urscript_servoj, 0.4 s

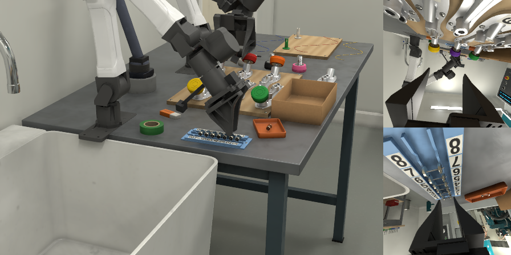R joints 1 -6 137 10 91 2, 395 -295 34, 63 -1 -78, 2 100 1, 29. L joints 18 -27 153 0 27 -33, 259 90 112, 8 -96 -27, 100 9 0, 75. Camera 862 -1666 604, -36 86 -36, 92 38 0
servoj([0.0211, -0.1085, 2.3996, 0.1676, 1.5899, 0.0315]) # right
rq_move(156) # right
servoj([0.3063, -0.4645, 2.6646, 0.0072, 0.4776, -0.5812]) # left
rq_move(0) # left

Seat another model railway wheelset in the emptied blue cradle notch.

servoj([0.0198, -0.2992, 2.3808, 0.2849, 1.5803, 0.0166]) # right
